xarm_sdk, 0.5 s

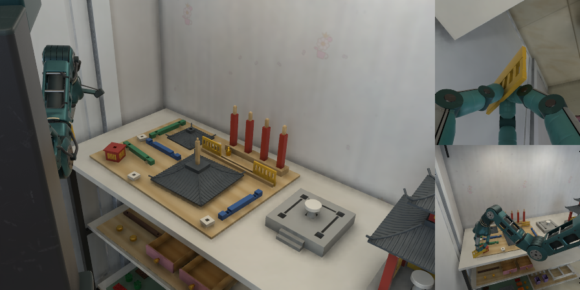R 625 -24 187, 14 31 -94, -91 41 0, 1, tips 0 -14 151, 6 3 153, -6 3 153. Base. Camera -509 -164 732, 83 -24 -50, -27 -96 2
arm.set_servo_cartesian([624.6, -23.8, 187.2, -180.0, 19.8, -114.5])
arm.set_gripper_position(8)
arm.move_thumb(0.0, -13.8, 151.3)
arm.move_index(5.6, 3.3, 153.1)
arm.move_middle(-5.8, 3.3, 153.0)
base.move(0.0, 0.0, 0.0)

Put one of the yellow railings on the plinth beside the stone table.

arm.set_servo_cartesian([624.2, -24.3, 187.3, -180.0, 19.9, -114.5])
arm.set_gripper_position(11)
arm.move_thumb(0.0, -5.3, 147.1)
arm.move_index(-9.7, -5.4, 142.3)
arm.move_middle(9.6, -5.3, 142.2)
base.move(86.7, -13.0, -17.8)
